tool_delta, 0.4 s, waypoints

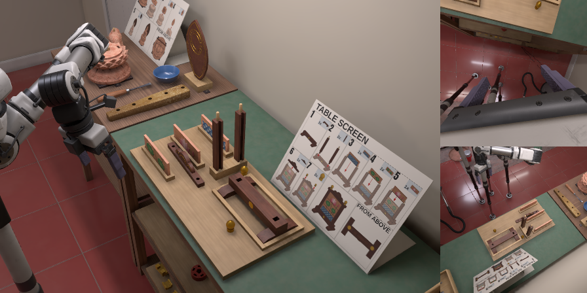R -273 723 814, 23 97 5, 81 -16 -57, 110. Base. Camera 1043, 0 63 77, 100 0 0

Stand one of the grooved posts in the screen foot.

R500500500 B500451500
